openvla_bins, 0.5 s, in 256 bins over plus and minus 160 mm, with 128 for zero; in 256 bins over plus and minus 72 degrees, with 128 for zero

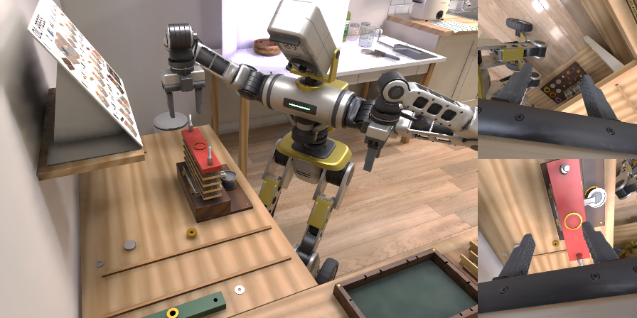R -153 -138 988, -2 83 56, 93 -20 32, 67. L 361 2 931, -2 83 56, -54 47 -70, 67. Base. Camera 1539, 2 -83 -56

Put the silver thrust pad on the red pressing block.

127 128 129 128 128 128 154 127 128 128 128 128 128 156 128 128 114
